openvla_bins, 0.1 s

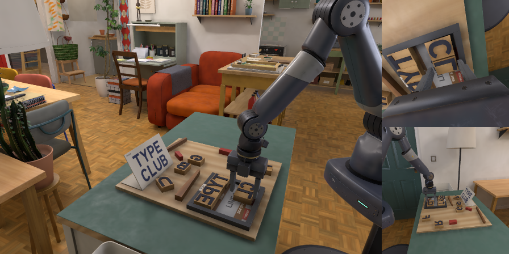R 165 198 792, -2 92 39, 89 20 -42, 62. Base. Camera 540, 2 -92 -39

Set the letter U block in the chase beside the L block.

120 121 127 128 132 130 143 128 128 128
